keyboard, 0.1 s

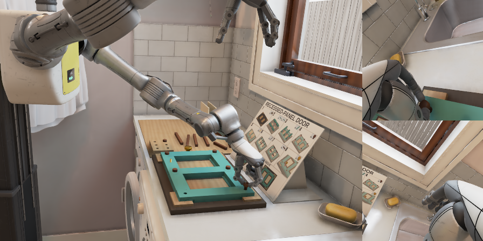R 156 32 839, 0 100 0, 100 0 -5, 104, tips 9 -10 133, 25 112 135, 7 113 135, -11 113 131. L 237 500 989, 0 100 0, -83 0 56, 4, tips 17 -36 122, 19 -65 123, 7 -48 68, -11 -47 61. Base. Camera 560, 1 28 96, 100 -5 0

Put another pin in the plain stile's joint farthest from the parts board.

L> f2 x4 thumb 1 -6 -2 index 1 5 -3 middle 0 1 2
